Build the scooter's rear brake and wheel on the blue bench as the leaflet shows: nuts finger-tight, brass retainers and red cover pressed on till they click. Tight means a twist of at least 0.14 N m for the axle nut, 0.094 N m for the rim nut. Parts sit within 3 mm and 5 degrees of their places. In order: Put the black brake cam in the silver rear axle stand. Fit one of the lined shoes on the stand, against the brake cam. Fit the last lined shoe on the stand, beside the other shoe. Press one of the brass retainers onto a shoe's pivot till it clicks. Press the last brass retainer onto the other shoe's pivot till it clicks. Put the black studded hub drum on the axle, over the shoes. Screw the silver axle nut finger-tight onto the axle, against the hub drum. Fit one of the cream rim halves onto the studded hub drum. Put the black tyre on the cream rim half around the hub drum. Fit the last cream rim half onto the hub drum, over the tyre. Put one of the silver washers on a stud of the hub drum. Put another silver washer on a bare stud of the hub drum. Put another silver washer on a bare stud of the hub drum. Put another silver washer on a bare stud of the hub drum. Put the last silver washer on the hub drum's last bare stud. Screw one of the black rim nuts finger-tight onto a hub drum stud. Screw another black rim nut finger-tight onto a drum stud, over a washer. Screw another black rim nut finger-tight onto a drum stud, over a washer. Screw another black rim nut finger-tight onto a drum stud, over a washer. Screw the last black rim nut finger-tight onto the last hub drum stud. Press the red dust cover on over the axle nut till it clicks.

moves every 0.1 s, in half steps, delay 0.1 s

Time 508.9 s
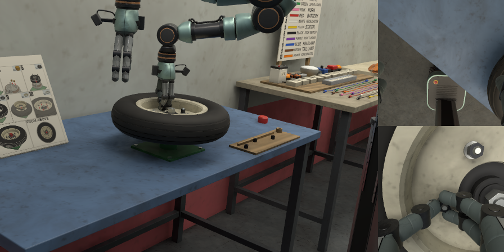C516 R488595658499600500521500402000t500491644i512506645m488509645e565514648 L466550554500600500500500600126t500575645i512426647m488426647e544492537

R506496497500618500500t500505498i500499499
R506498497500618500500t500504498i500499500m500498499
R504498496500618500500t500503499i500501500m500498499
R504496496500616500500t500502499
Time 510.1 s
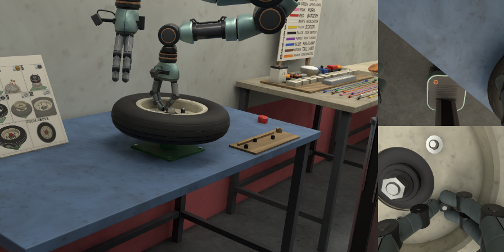C516 R489595656500600500426500567001t500490645i512507646m488510646e566514648 L466550553500600500500500600126t500575645i512426647m488426647e544491537

R500498500500618500500t500503499i500501500m500498499
R500498500500616500500t500502499
R500498500500620500500m500499500
R502498500500616500500t500501499i500502500
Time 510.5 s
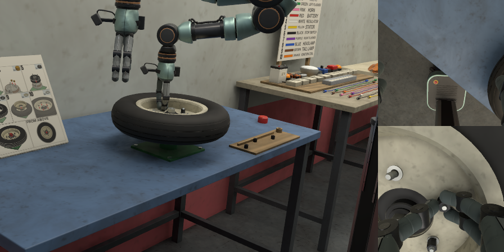C516 R488595656500600500501500600002t500489645i512507646m488510646e565514647 L466550553500600500500500600126t500575645i512426647m488426647e544492537

R502498502500616500500t500502499
R502498502500618500500t500503499i500501500m500498499
R502498500500618500500t500506498i500498500m500497499
R502498502500620500500t500507497i500497499m500496498
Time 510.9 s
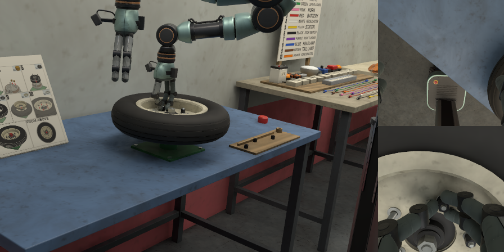C516 R488595656500600500574500567003t500489645i512508646m488510646e564513648 L466550553500600500500500600126t500575645i512426647m488426647e544492537

R504498502500610500500t500505498m500497499
R504496500500574500500t500501500i500499500m500499500
Rt500499500i500501500m500501500
R504498498500506500500t500497500i500503500m500502500
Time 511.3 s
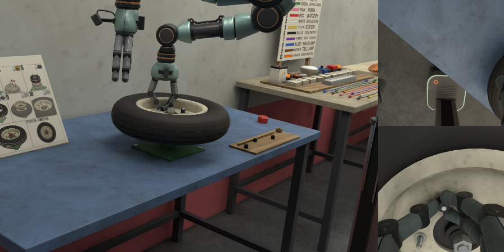C516 R487595657500600500600500510003t500489645i512508646m488511646e564513648 L466550553500600500500500600126t500575645i512426647m488426647e544492537

Rm500502500
hold
hold
hold
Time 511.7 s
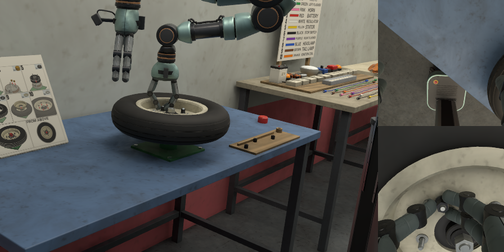C516 R488595657500600500600500509008t500486645i512510646m488512646e564513648 L466550553500600500500500600126t500575645i512426647m488426647e544492538

R502488496500454500500
R502482496500406500500
R502482496502384500500
R504488496502384500500i500501500
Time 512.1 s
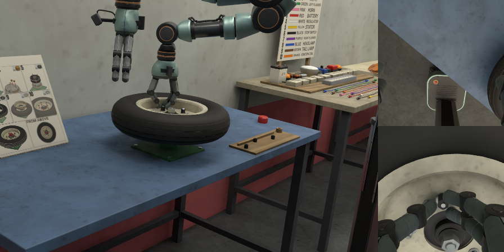C516 R488593656500600500582500558008t500486645i512510646m488512646e565514648 L466550553500600500500500600126t500575645i512426647m488426647e544492537

R507492495500384500500i500502500
R506496497500384500500i500502501
R504496498500384500500i500502501m500501500
R504498498500384500500t500499500
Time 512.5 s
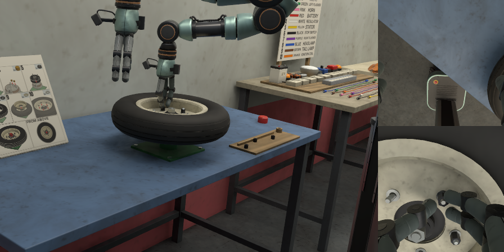C516 R488592656500600500512500599009t500486645i512512646m488513646e566514648 L466550553500600500500500600126t500575645i512426647m488426647e544492537

R504496498500382500500
R506498501500380500500
R506496503500382500500
R506498503500384500500
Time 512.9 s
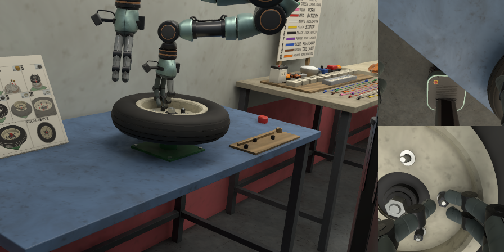C516 R489592656500600500434500575010t500485645i512513647m488513646e567515648 L466550553500600500500500600126t500575645i512426647m488426647e544492537

R504498500500384500500
R504498500500382500500
R504496502500382500500
R504496502500380500500
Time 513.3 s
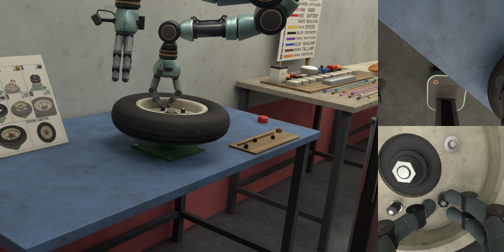C516 R489592657500600500400500502010t500485645i512513647m488513646e567515648 L466550553500600500500500600126t500575645i512426647m488426647e544492537

R502498502500382500500
R500498502500384500500
R500496502500382500500
R500496500500384500500
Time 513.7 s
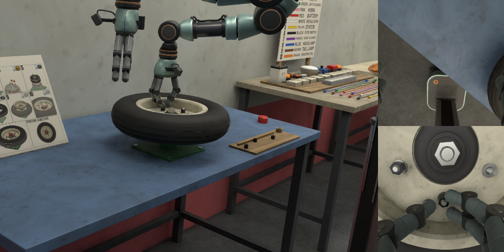C516 R489592657500600500432500426010t500485645i512513647m488513646e566514649 L466550553500600500500500600126t500575645i512426647m488426647e544492537

R500498500500384500500
R500498500500382502500
R498496498500380502500
R498496498502382500500
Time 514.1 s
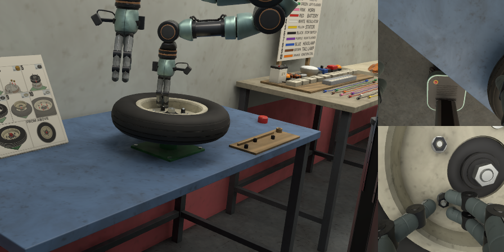C516 R488592657500600499509499400010t500485645i512513647m488513646e566514649 L466550553500600500500500600126t500575645i512426647m488426647e544492537

R498496498502382500500
R500498496500384500500
R500502496500380500500
R500506496500390500500
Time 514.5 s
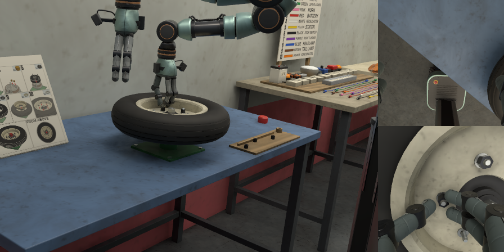C516 R488592657500600500580500440010t500485645i512513647m488513646e565513648 L466550553500600500500500600126t500575645i512426647m488426647e544492537

R502510498500426500500
R504510498t500503500i500497500m500497500
R504506498t500502499i500498499m500498499
R502500498t500507497i500494498m500495498
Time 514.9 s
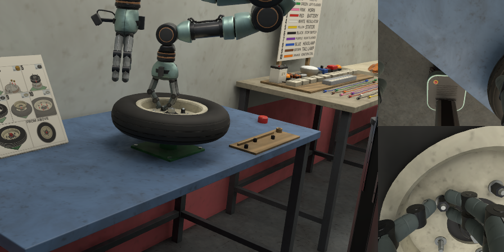C516 R488595657500600500595500468008t500487645i512511646m488512646e564513648 L466550553500600500500500600126t500575645i512426647m488426647e544492537

Rt500508497i500494498m500494498
Rt500504499i500497499m500496499
Rt500504499i500497499m500496499
Rt500505498i500496499m500494498
Rt500506497i500496498
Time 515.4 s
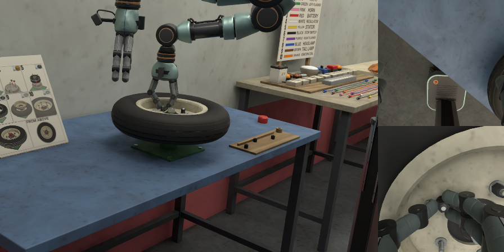C516 R488595657500600500595500468005t500488645i512509646m488511646e564513648 L466550553500600500500500600126t500575645i512426647m488426647e544492537

Rt500507497i500495498
Rm500494498
R502496498500510502500
R502496498500550502500
R504498500500592500500
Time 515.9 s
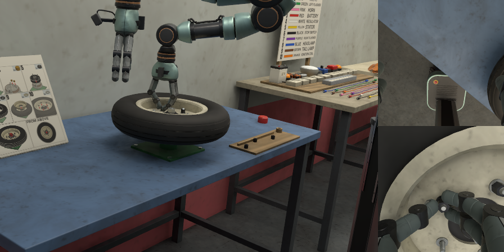C516 R488595657499600500589500455004t500489644i512509645m488511646e564513648 L466550553500600500500500600126t500575645i512426647m488426647e544492537

R504498500500612500500m500494497
R506496501500616500500t500508497i500495498m500493497
R506496501500620500500t500508497i500494498m500494498
R506498499500620500500
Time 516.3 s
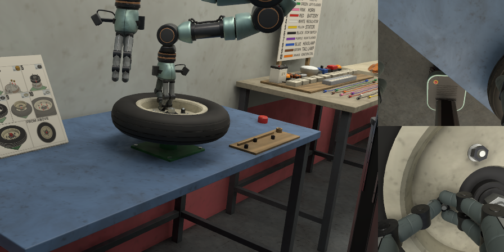C516 R488595657499600500528500404000t500492643i512506645m488508645e565513648 L466550553500600500500500600126t500575645i512426647m488426647e544492537

R506498499500618500500m500494498
R506498497500616500500t500506497i500495498m500495498
R506498497500618500500t500505498i500496499m500496499
R506498497500618500500i500497499
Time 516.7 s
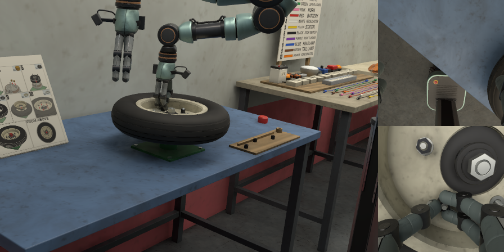C516 R489595657500600500447500415000t500491644i512506645m488508645e566514648 L466550553500600500500500600126t500575645i512426647m488426647e544492537

R504498496500616500500t500505498m500497499
R504498496500620500500t500504498i500497499
R502498496500620500500t500503499i500498499m500497499
R502498496500618500500m500497499
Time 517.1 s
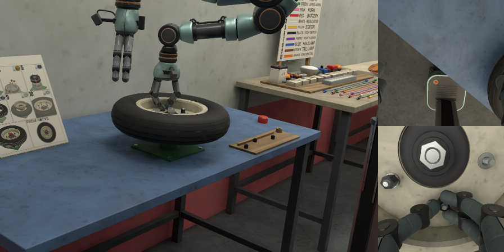C516 R489595657500600500401500483000t500490644i512507646m488509646e566514648 L466550553500600500500500600126t500575645i512426647m488426647e544492537

R502498496500618502500i500499499m500498499
R500498496500618502500
R500498496500618500500i500499500
R500498498500620500500
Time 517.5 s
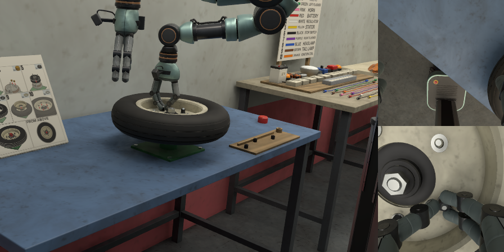C516 R489595656500600500421500562001t500490644i512507645m488509646e566514648 L466550553500600500500500600126t500575645i512426647m488426647e544491537

R500498498500618500500m500496499
R500498500500618500500t500503499m500496499
R500498500500618500500i500501500
R500498500500618502500t500504498i500503501
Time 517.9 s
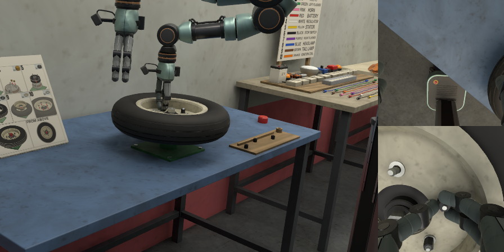C516 R488595656500600500492500600001t500489645i512504645m488512647e565514647 L466550553500600500500500600126t500575645i512426647m488426647e544492537

R502500500500620500500t500503499i500506502m500495498
R504500500500618500500i500503501
R504498502500618500500m500496499
R504498502500618500500i500499500
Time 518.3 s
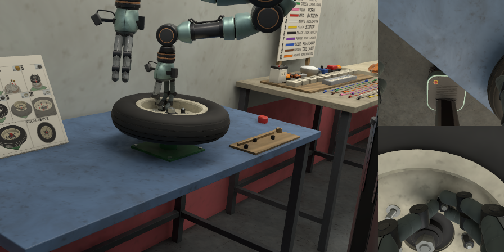C516 R488595656499600500570500572003t500489645i512506645m488512647e564513647 L466550553500600500500500600126t500575645i512426647m488426647e544492537

R504498502498616500500t500503499m500497499
R504498498500580500500t500501499m500498499
R504498496500538500500t500499500i500503501m500500499
Rt500498500i500505501m500501500
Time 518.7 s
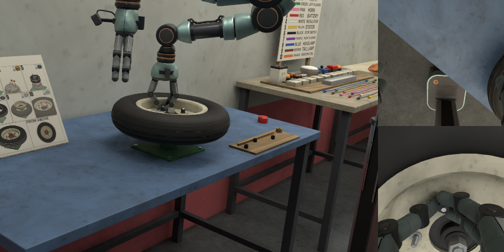C516 R488595657500600500598500522002t500488645i512504644m488512647e564513648 L466550554500600500500500600126t500575645i512426647m488426647e544492538

Rt500498500m500502500
R502496496
Ri500502500m500501500
hold
hold
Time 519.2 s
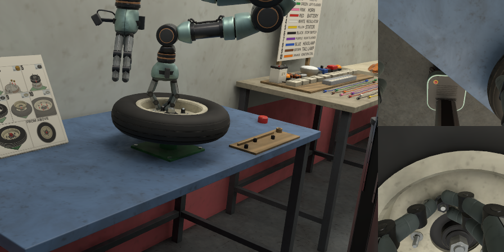C516 R488595657500600500598500522008t500486645i512509645m488514647e564513648 L466550553500600500500500600126t500575645i512426647m488426647e544492537

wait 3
R502490496500470500500t500498500i500502500m500501500
R502484496500440500500
R509486493500426500500
R515494493500430500500m500501500
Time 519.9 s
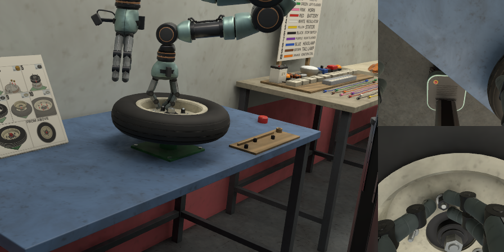C516 R488593656500600500588500547011t500485645i512511645m488515647e565514648 L466550553500600500500500600126t500575645i512426647m488426647e544492537

R513504495500456500500i500502500
R506508497
R504508498i500502501
R502502498i500501501
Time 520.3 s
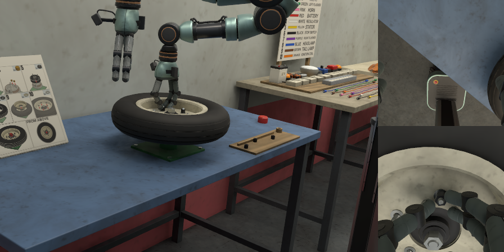C516 R489594655500600500573500569013t500485645i512513646m488515647e566514647 L466550553500600500500500600126t500575645i512426647m488426647e544492537

hold
hold
R502496498502496500500
R502496498502492500500t500503500i500496500m500495499
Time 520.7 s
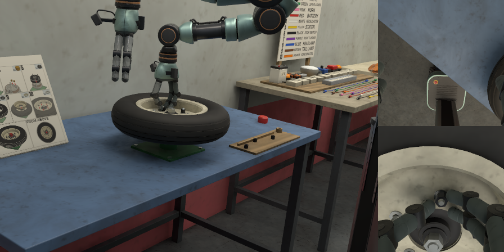C516 R489595655500600500572500569013t500485645i512514647m488515647e566514647 L466550553500600500500500600126t500575645i512426647m488426647e544492537

Rt500504500i500495500m500494499
Rt500504500i500498500m500494500
Rt500504500i500500499m500495500
Rt500499500m500496500
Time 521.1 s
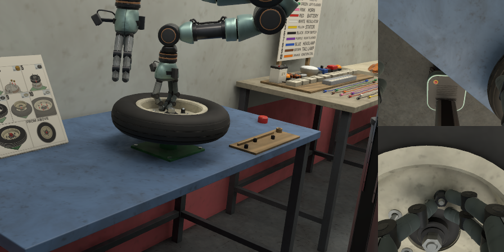C516 R489595655500600501570500571007t500488646i512513647m488510647e566514647 L466550553500600500500500600126t500575645i512426647m488426647e544492537

R500498498m500495500
R500498498t500505498i500494498m500497498
Rt500515494i500487496m500491496
R500498496t500516493i500487495m500491495
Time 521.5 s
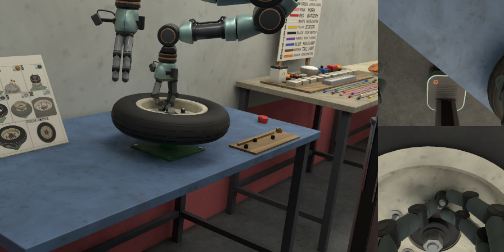C516 R489595655500600500571500571002t500490645i512513646m488504645e566514647 L466550553500600500500500600126t500575645i512426647m488426647e544492537

Rt500510496i500490497m500496498
R502496498500502502500i500488496
R502496498500514502500
R500496498500528500500i500487495
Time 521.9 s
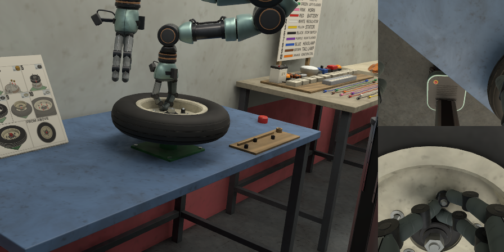C516 R489595655499600500573500568000t500491645i512514647m488501644e566514647 L466550553500600500500500600126t500575645i512426647m488426647e544492537

R500496498500536500500
R500498498500538500500
R500498498500538500500
R500496498500536500500t500511495i500485494m500496498
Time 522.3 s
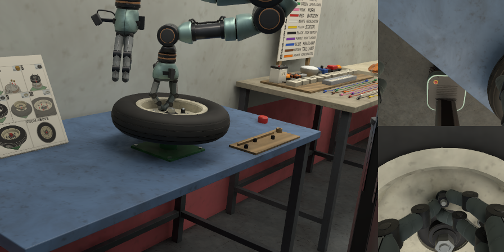C516 R488595655500600501588500547000t500491645i512514647m488501644e565514647 L466550553500600500500500600126t500575645i512426647m488426647e544492537

R500496498500536502500t500513493i500483493m500495497
R500498498500538502500t500516492i500481492m500493497
R500498498500536500500t500518490i500479491m500492496
R502496498498534500500t500520489i500478490m500491495
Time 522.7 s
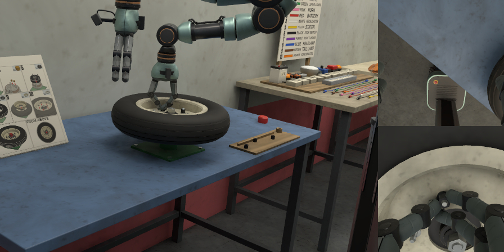C516 R487595655499600501597500523000t500492644i512513647m488499643e564513647 L466550554500600500500500600126t500575645i512426647m488426647e544492537

R504498496498522500500t500521488i500477489m500491495
hold
hold
R507496491
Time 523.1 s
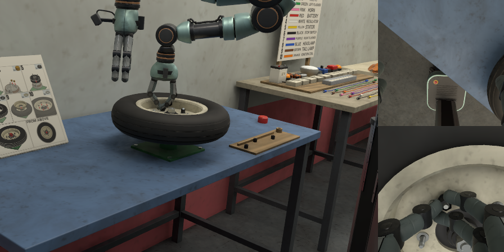C516 R487595656499600500599501513000t500493644i512511646m488497641e564513647 L466550554500600500500500600126t500575645i512426647m488426647e544492538

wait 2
R504496496500500500500
hold
Rt500520488i500481491
hold
Rt500515492i500495499
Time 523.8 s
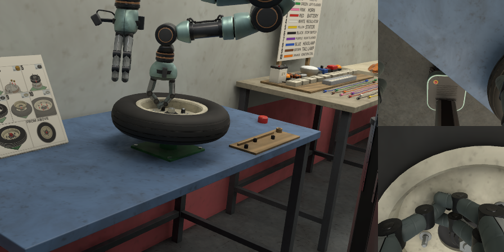C516 R486594656499600500599501512000t500498641i512497640m488496641e564513647 L466550553500600500500500600126t500575645i512426647m488426647e544492537

Rt500511495i500499501m500496499
Rt500507497i500501502m500499501
R502498500500500500500t500504499i500503502m500501502
Rt500501500i500505503m500503502
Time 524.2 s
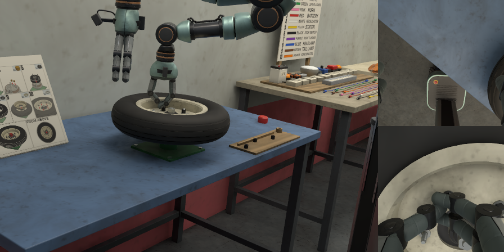C516 R486594656499600500599501512000t500498642i512498642m488497642e564513647 L466550553500600500500500600126t500575645i512426647m488426647e544492537

R504498498t500499501i500506503m500504503
Ri500505503m500503502
Rt500501500
R506500499t500499500i500506503m500504502
R511502495500498498500t500494501i500510503m500509503
R513504495t500489502i500514504m500515504
R511504495500498498500t500487502i500516504m500517504
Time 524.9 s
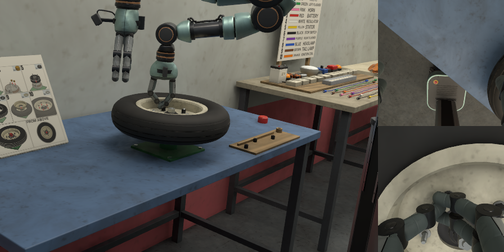C516 R487594656499600501599501513000t500496643i512498642m488498643e564513647 L466550553500600500500500600126t500575645i512426647m488426647e544492537

Ri500517505
hold
R515498495498486498500i500519507
R518492496498458498500i500521507
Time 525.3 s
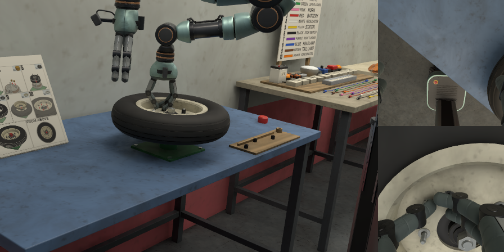C516 R486594656499600501599501514006t500485645i512501641m488514647e564513647 L466550553500600500500500600126t500575645i512426647m488426647e544492538

R520490496500438498500i500523508
R518490498500428498500i500525508
R514500499500442498500i500523506
R510512501500470500500i500521505
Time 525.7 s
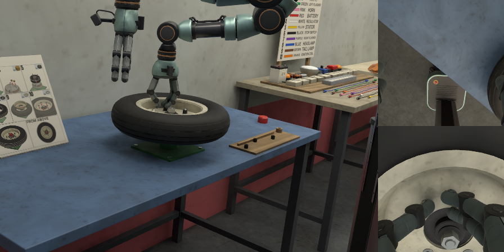C516 R488592655499600500584501554012t500484645i512512645m488515647e566514647 L466550553500600500500500600126t500575645i512426647m488426647e545492538

R508516501
R508516501500498498500
Ri500515505
Ri500510504
